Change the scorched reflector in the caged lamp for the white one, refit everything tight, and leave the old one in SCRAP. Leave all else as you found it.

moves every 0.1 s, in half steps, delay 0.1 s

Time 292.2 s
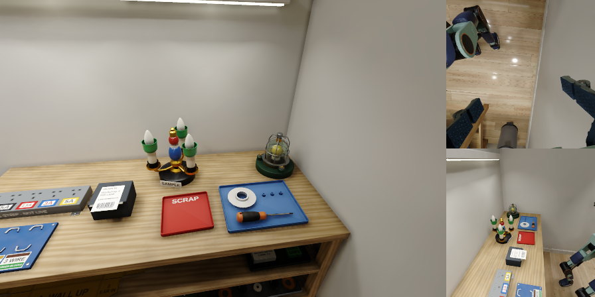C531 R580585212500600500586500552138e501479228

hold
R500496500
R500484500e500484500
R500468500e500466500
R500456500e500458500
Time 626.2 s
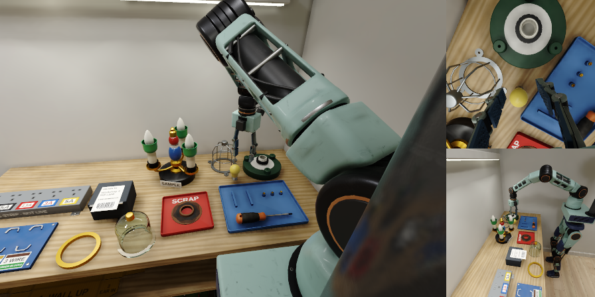C531 R522616434500600501588500453062e502502360

R469508481500422500500
R472512482500430500500
R478516486500446500500e497498497
R487520491500464500500
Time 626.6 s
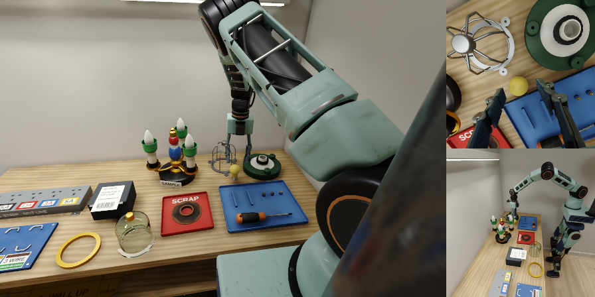C531 R515618430500600500600500510062e503498358

R492522497500482500500
R497518499
R500512500
R500506500500500500500
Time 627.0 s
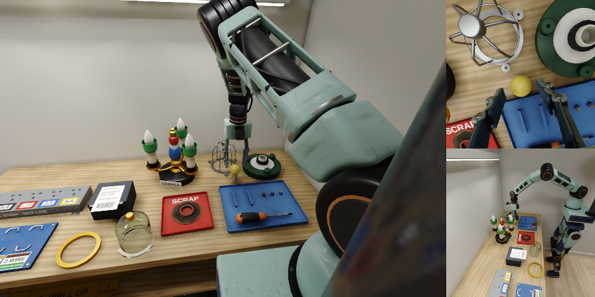C531 R514622429500600500598500518062e503499359

hold
hold
hold
R500508500
R502516499
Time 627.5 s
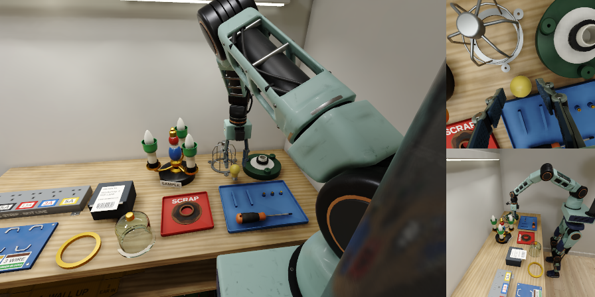C531 R514622429500600500598500518062e503500359

R502524499
R500528500
R499526498
R500520500
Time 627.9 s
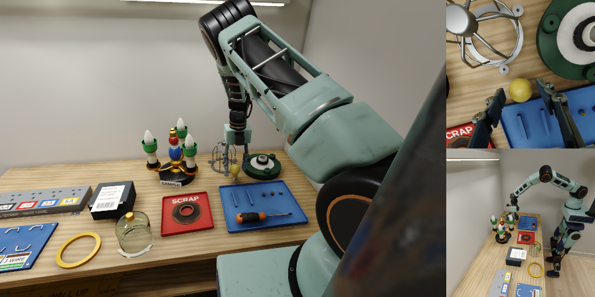C531 R514628429500600500598500518062e503503361

R500512500
hold
hold
R500500500500500500477
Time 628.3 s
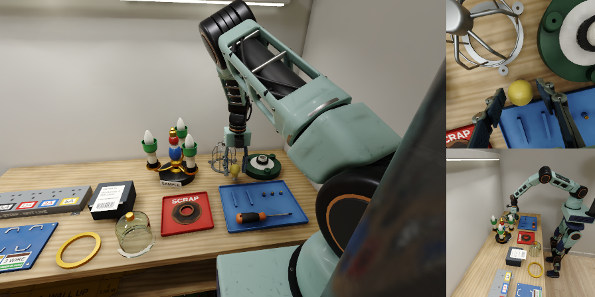C531 R514630429500600500598500518062e503504362

R500500500
hold
hold
hold
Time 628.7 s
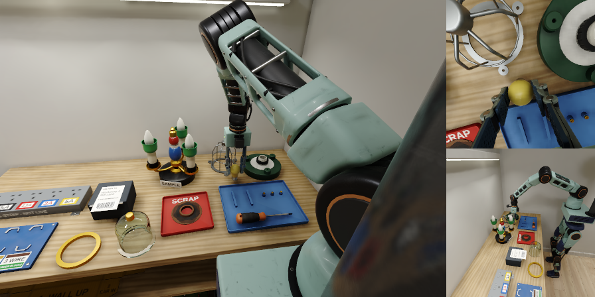C531 R514630429500600500598500518043e503504362

hold
R500500500500500500496
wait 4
R500486500
R503472501500496500500
R509466505500482500500
R518466510500464500500
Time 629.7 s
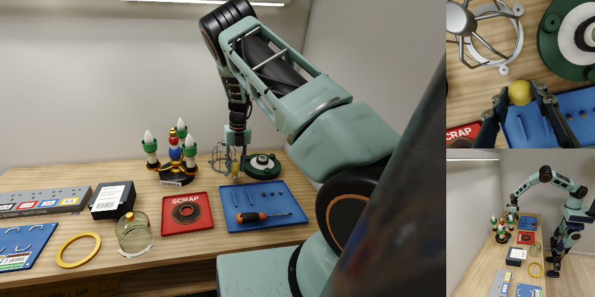C531 R515626429500600501598500521042e504501361

R528468518498444501500
R535470524498428501500e538488511
R538472525500420500500
R538472526502416499500
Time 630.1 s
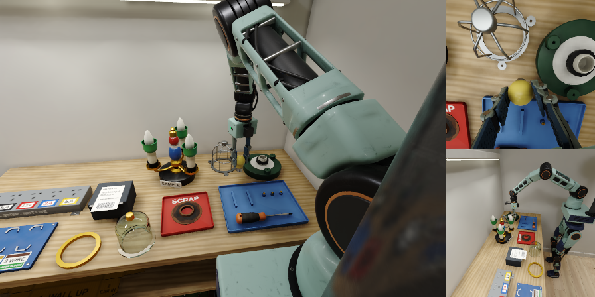C531 R521619434500600500578500562042e512498363

R538470526502416499500
R541472527500416500500
R540478526500418500500
R540480526500416500500
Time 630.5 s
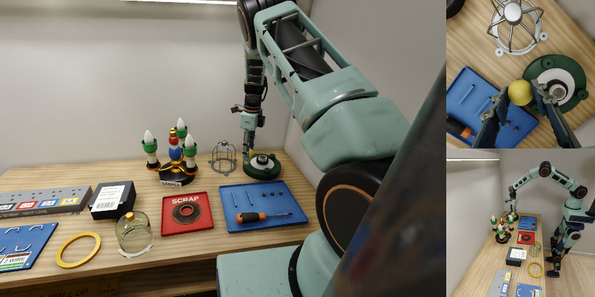C531 R528614439500600500533500594042e521496365

R538484525502416499500e538506511
R538486525502416499500
R538488526500416500500
R540488526500418500500
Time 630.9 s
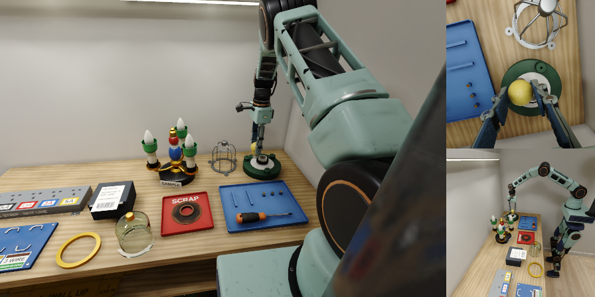C531 R537610444500600500470500595042e530497367

R537492523502424499500
R529492520502436499500
R519498513500456500500
R512506508500472500500
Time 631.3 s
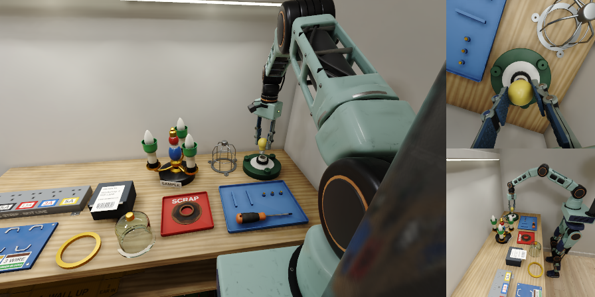C531 R545608450500600500421500561042e541501370

R506514504
R503518501
R500514500500500500500
R500508500
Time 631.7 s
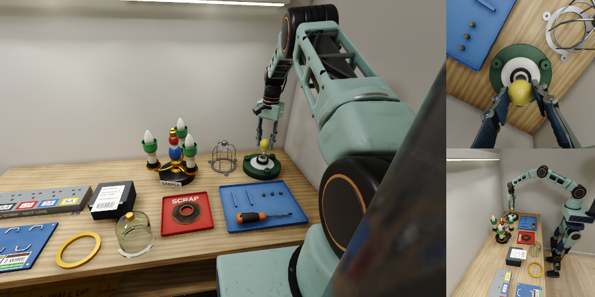C531 R546611451500600500416500554042e542503371

hold
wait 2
R498500501
R498502501
R498506501
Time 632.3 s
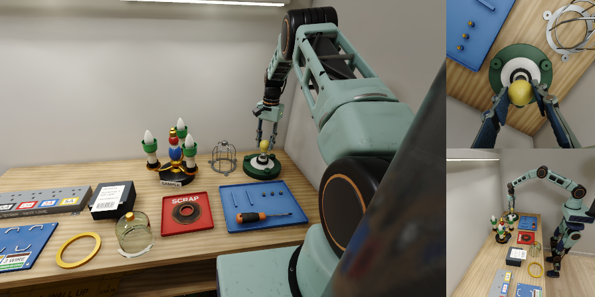C531 R546611451500600500416500554042e542503371

R500508500
R500510500
R500512500
R500512500
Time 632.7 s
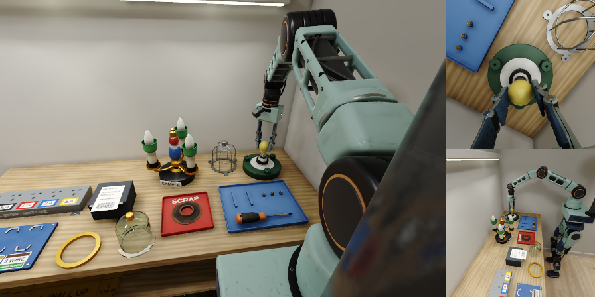C531 R546614451500600500416500554042e541505372

R500510500
R500510500
R500510500
R500510500
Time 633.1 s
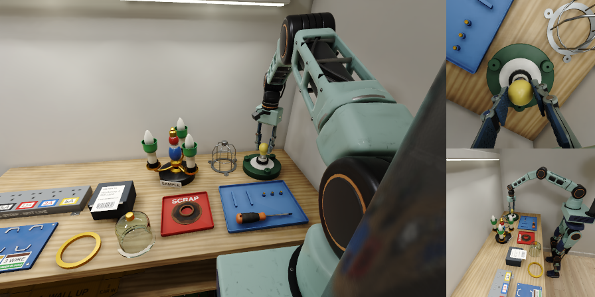C531 R546616451500600500416500554042e542506372

R500508500
R500506500
R499506498
hold
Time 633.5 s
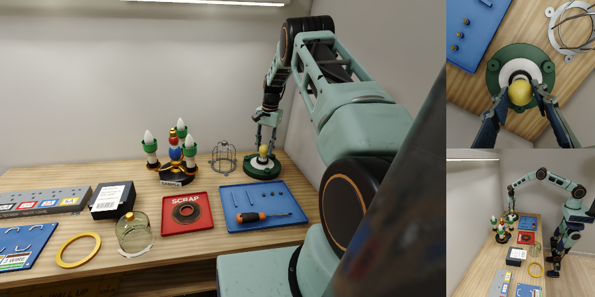C531 R546617451500600500416500554042e542507373

R500500500
hold
hold
hold
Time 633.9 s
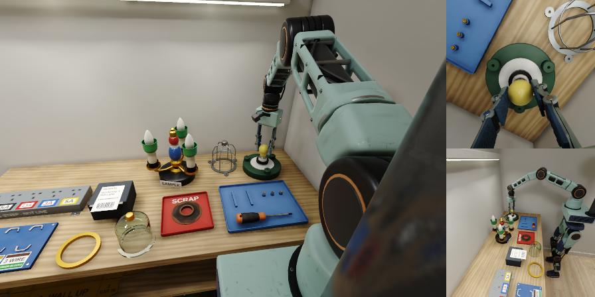C531 R546617451500600500416500554042e542506372

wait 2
R500502500500544500500
R498502501500590500500
R498504501500608500500
R498504501500610500500
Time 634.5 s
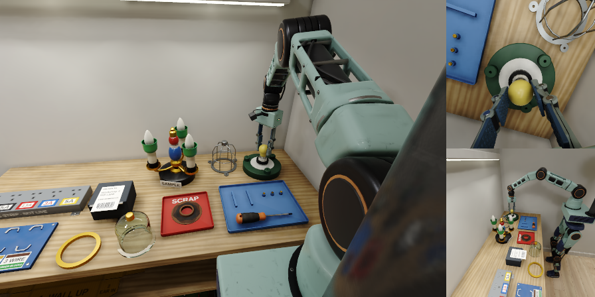C531 R546617451500600500447500585042e539507373

R500504500500608500500
R500504500500608500500
R501504502500610500500e472512502
R501504502500610500500
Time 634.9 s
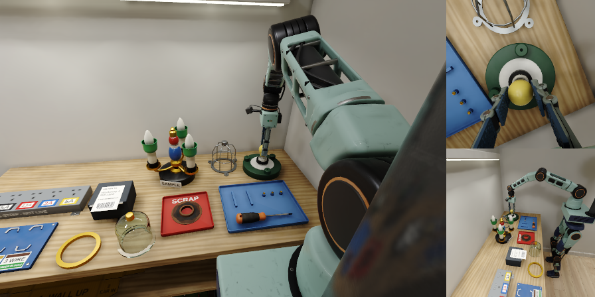C531 R546617451500600500516500599042e535508373

R500504500500610500500
R500504500500610500500
R500504500500610500500
R500504500500610500500e477516502
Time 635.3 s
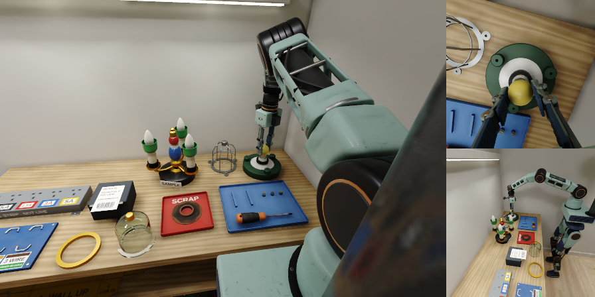C531 R546617451500600500584500555042e530510373

R502504499500610500500
R502504499500608500500
R502504499500610500500
R502504499500610500500
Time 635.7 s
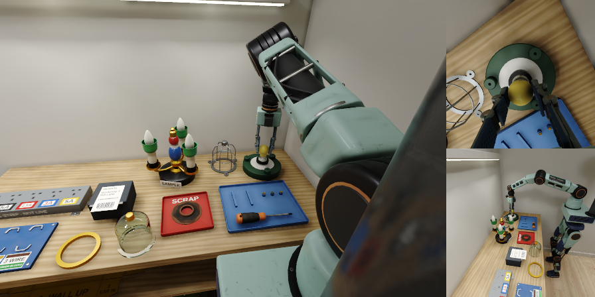C531 R546617451500600500594500465042e525513373

R502504499501608502500e480516500
R502504499501610502500
R501504497500610500500
R499504498500610500500
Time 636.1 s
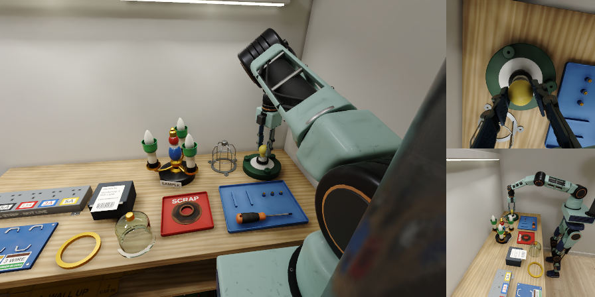C531 R546618451500600500547500412042e522516373

R499504498500610500500
R499504498500610500500
R499504498500608500500e484514499
R499504498500610500500
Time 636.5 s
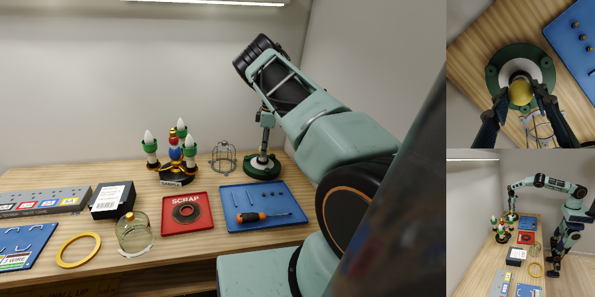C531 R546618451500600500457500410042e518519373

R499504498500610500500
R499504498500604500500
R499504498500564500500e489514500
hold
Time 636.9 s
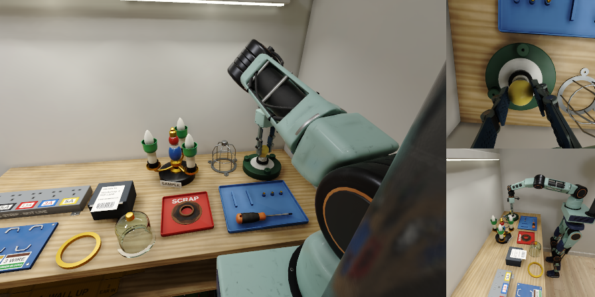C531 R546618451500600500409500459042e517520372

hold
hold
R499504498500500500512
hold
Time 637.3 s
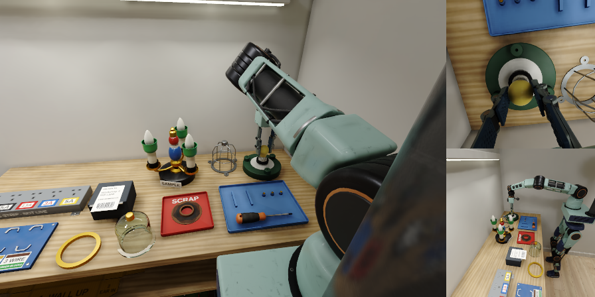C531 R546618451500600500405500468042e516521372

hold
hold
R501500502500474500500
R501500502500430500500
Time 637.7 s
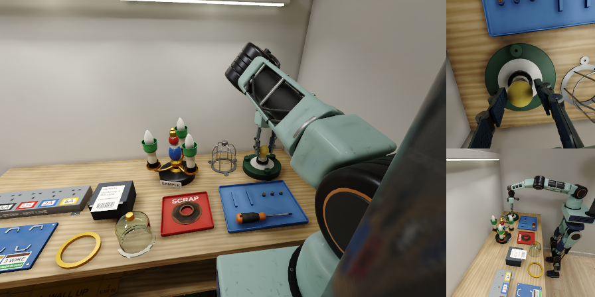C531 R546618451500600500406500466055e516521372

R503498501500400500500
R502498499500392500500
R500498500500392500500e509490500
R500500500499392498500
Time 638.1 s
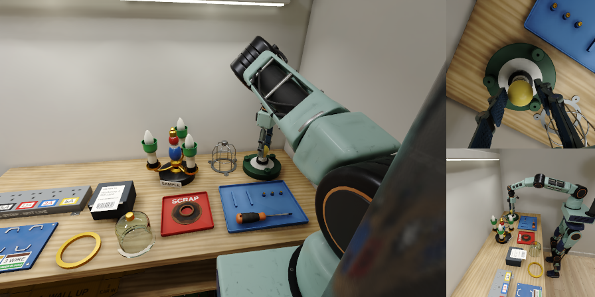C531 R546618451500600500453500412055e519519373

R501500502499390498500
R501500502500390500500
R500500500500390500500
R500500500500390500500e512490501
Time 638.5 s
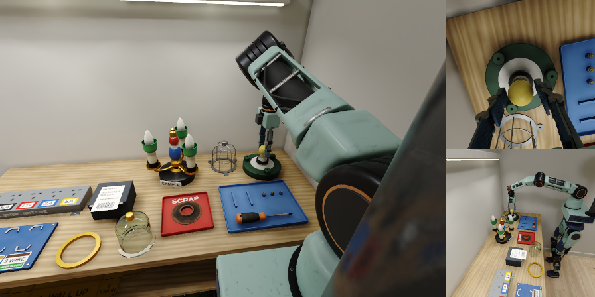C531 R547618451500600500533500406055e521516373

R500500500500390500500
R500500500500390500500
R500500500500392500500
R500500500500392500500
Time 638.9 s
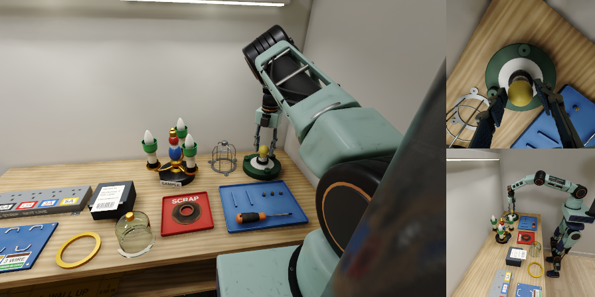C531 R546618451500600500596500471055e526513373

R500500500500392500500
R498500501500390500500e513494500
R500498500499390498500
R498500501499390498500
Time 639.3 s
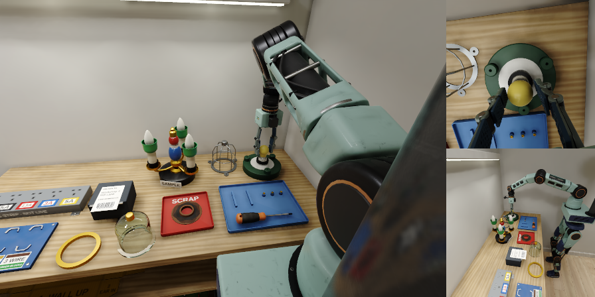C531 R546618451500600500586500551055e529511373

R500500500500392500500
R500500500500392500500
R499500498500392500500
R499500498500390500500
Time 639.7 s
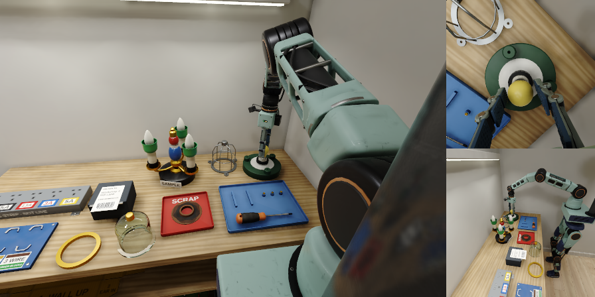C531 R546618451500600500521500598055e534509373

R500500500500390500500e517496499
R500500500500390500500
R500500500499390498500
R502498499500392500500
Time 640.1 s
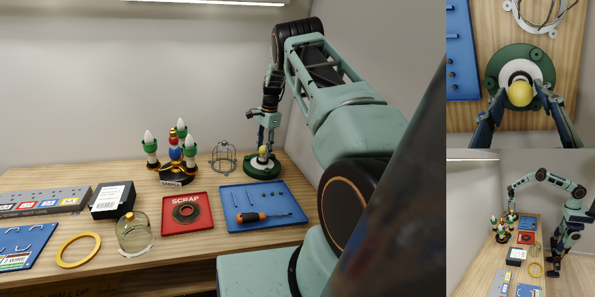C531 R546618451500600500442500582055e539508373

R501500497500414500484
R499500498500460500500
R498500501
hold
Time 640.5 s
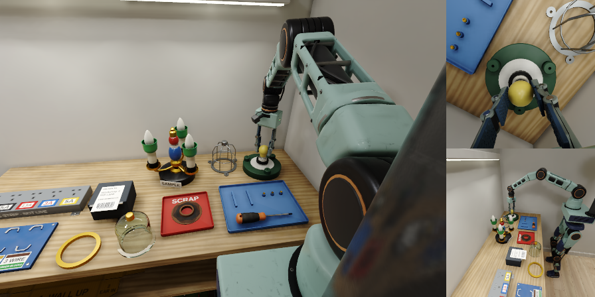C531 R546618451500600500415500553042e542507373

hold
R500500500500500500496
R500500500500526500500
R501500502500570500500
R501500502500600500500
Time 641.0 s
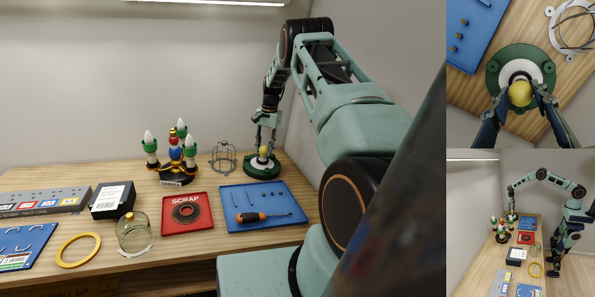C531 R546618451500600500420500559042e541507373

R501500502500608500500e471504498
R501500502500608500500
R501500502500608500500
R501500502502608499500
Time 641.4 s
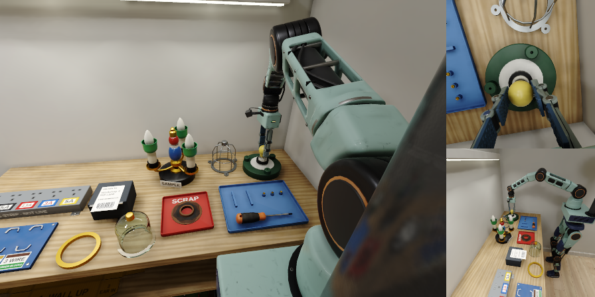C531 R546618451500600500486500599042e536509373

R503500501500608500500
R503500501500610500500
R502500499499610498500e471512500
R502500499499610498500
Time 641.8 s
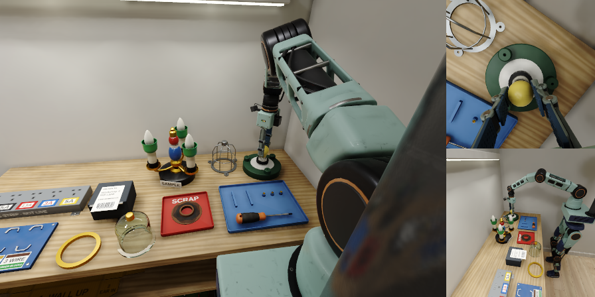C531 R546618451499600500563500578042e532510373

R502500499500610500500
R502500499500608500500
R502500499500610500500
R501500497500610500500
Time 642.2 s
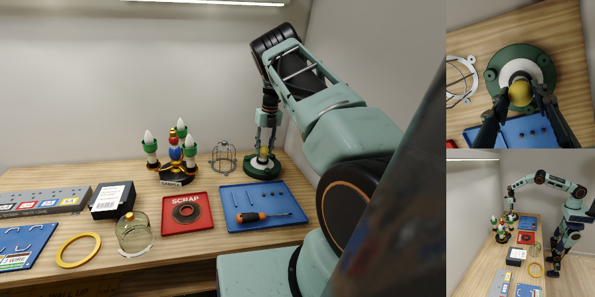C531 R546619451500600500600500495042e527513373

R501500497500608500500e478514501
R501500497500610500500
R499500498500610500500
R499500498500608500500
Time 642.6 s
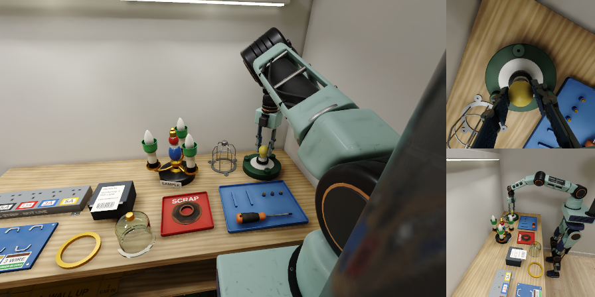C531 R547619451500600500571500430042e523515373

R499500498500610500500
R499502498500610500500e482516499
R499502498500610500500
R497502499500608500500
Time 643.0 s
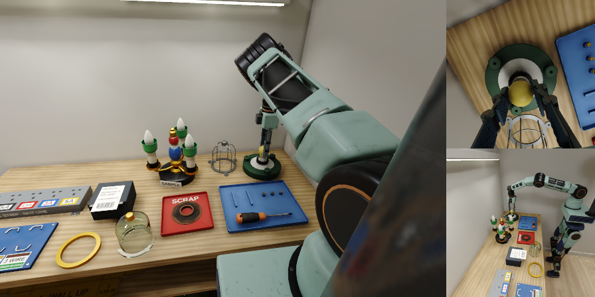C531 R547619451500600500497500400042e520518373

R497502499500610500500
R497502499500610500500e483516497
R498502501500608500500
R498502501500584500500
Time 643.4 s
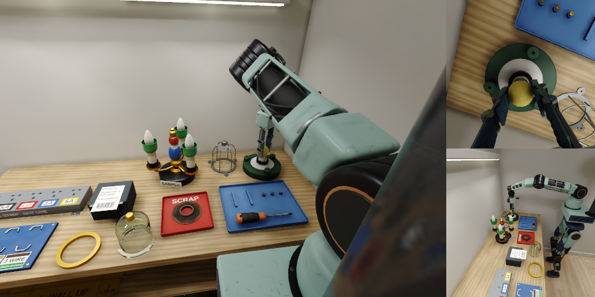C531 R547619451500600500418500443042e517522373

R498500501500540500500
hold
hold
R498500501500500500512
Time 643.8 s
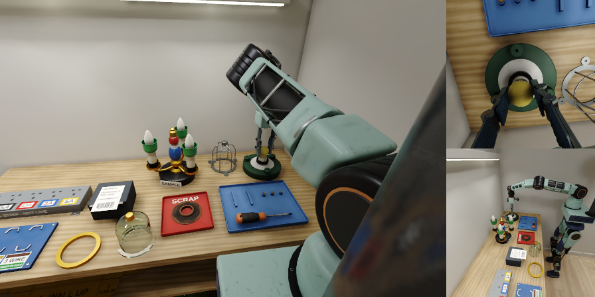C531 R547619451500600500405500468042e516522373

hold
hold
hold
R502500499500492500500
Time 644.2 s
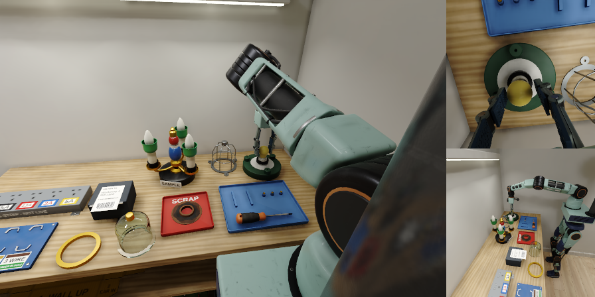C531 R546619451500600500405500468054e516522373

R502500499500454500500
R503500501500412500500
R503500501500394500500e509490500
R500500500500390500500
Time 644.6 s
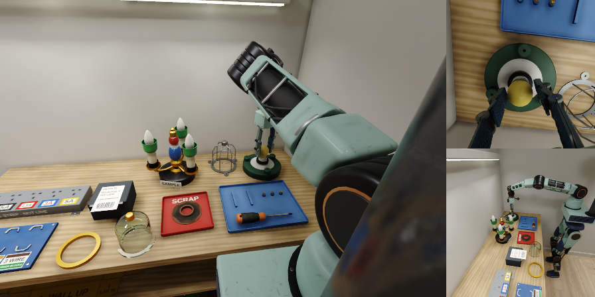C531 R546619451500600500421500439054e518521373

R500500500500390500500
R501498502500390500500
R501500502500390500500e511490500
R500500500500392500500
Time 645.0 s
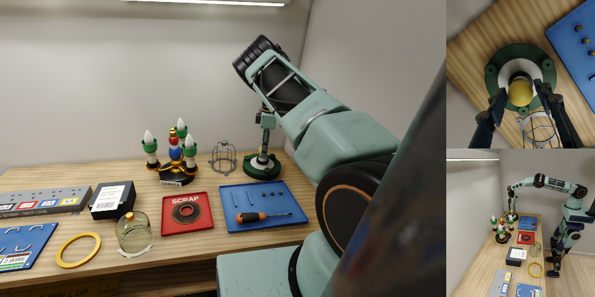C531 R547619451500600500493500400054e520518373

R500500500500390500500
R500500500500390500500
R500500500500390500500e513490500
R500498500500390500500
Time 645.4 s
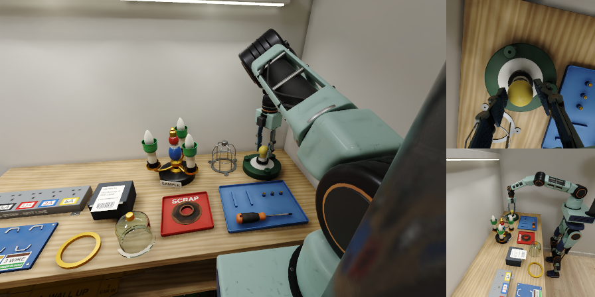C531 R546619451500600500575500434054e524515373

R500500500500390500500
R500500500500390500500
R498500501500390500500
R498500501499390498500e513494500
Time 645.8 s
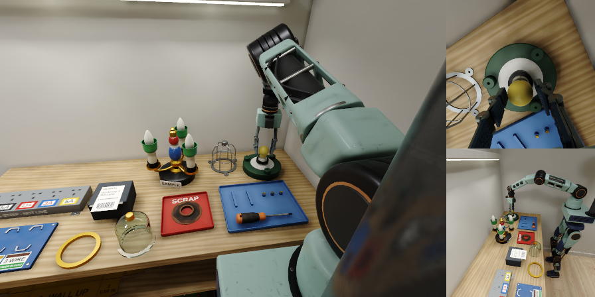C531 R546619451500600500599500512054e528512373

R500500500499392498500
R498500501500392500500
R500498500500392500500
R500498500500390500500
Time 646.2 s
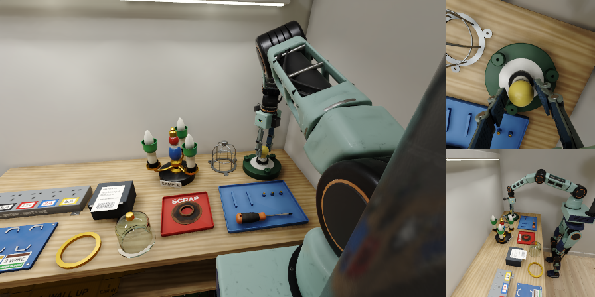C531 R546619451500600500559500581054e532510373

R499500498500390500500e517492499
R500500500500392500500
R500500500500392500500
R500500500500390500500
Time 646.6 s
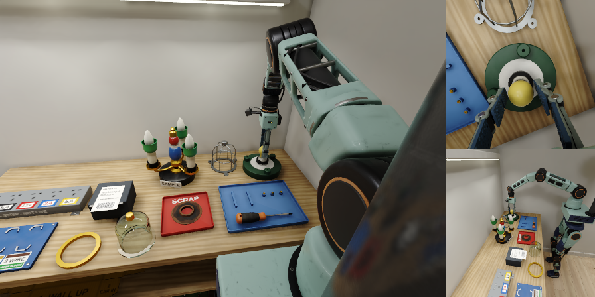C531 R546619451500600500490500600054e535509373

R501500497500392500500
R501500497500400500485
R502500499500436500500
hold
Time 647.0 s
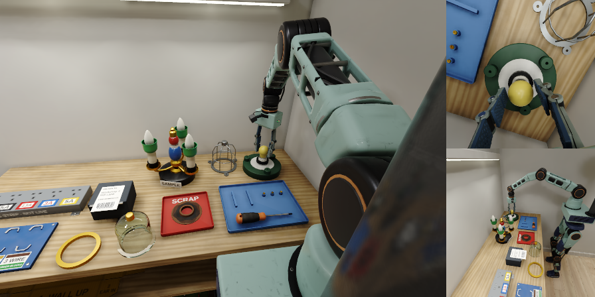C531 R546619451500600500421500562054e541508373

R498500501500498500500
R499502498500508500500
R499502498500546500500e480502500
R498502501500588500496
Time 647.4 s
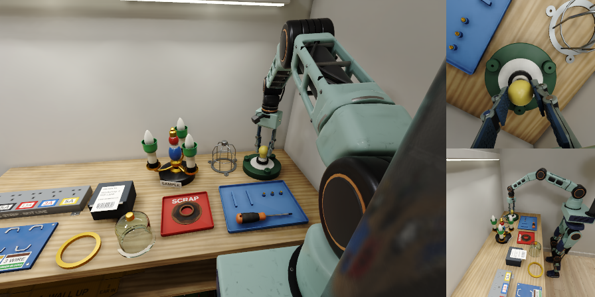C531 R546619451500600500419500559042e540508373

R498502501500606500500
R498502501500610500500
R500502500500610500500
R500502500500608500500
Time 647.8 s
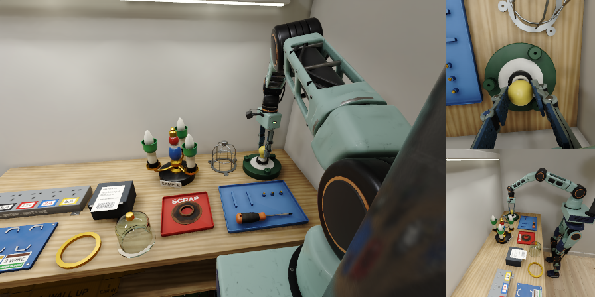C531 R546619451500600500485500599042e536509373

R500502500500610500500
R500502500500610500500e472512502
R500502500500610500500
R500502500500610500500
